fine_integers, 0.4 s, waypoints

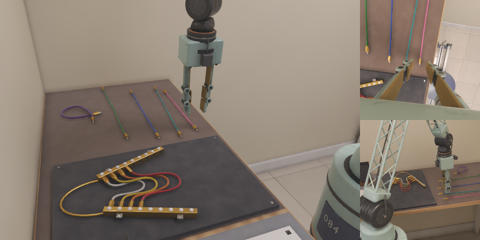R 378 -463 95, 0 -7 -100, -100 -1 0, 46. Base. Camera 751 384 547, -31 -82 -48, -94 34 2
37764,-46293,9522,21972,-21770,714,4615,0,0,0

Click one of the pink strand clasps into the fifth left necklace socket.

37566,-46970,2477,21558,-21206,1596,2514,0,-3,0
